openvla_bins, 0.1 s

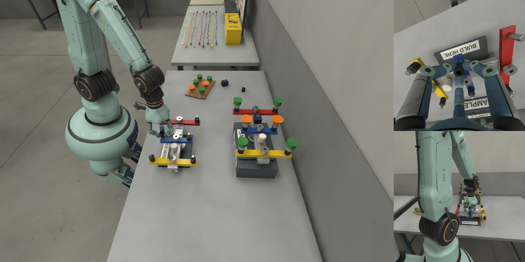R -143 7 828, 4 69 72, 79 -46 40, 16, tips 0 -16 147, 14 8 147, -15 8 147. Base. Camera 723, -3 -69 -73

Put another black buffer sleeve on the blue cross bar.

128 129 130 128 128 128 3 128 128 128 128 128 128 128 128 128 128 128 128
